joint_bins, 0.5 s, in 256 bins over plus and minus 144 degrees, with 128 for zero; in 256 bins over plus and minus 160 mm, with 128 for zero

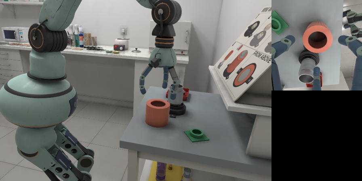R joints 33 24 98 6 51 -158, 412 -274 123, 0 0 -100, -51 86 0, 101, tips 0 -59 147, 50 29 147, -50 29 147. Torso joints 266. Base. Camera 252 -881 356, 11 93 -36, 99 -11 3

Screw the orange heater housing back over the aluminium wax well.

129 128 129 128 127 127 183 128 128 128 128 128 128 128 128 128 128 128 128 128
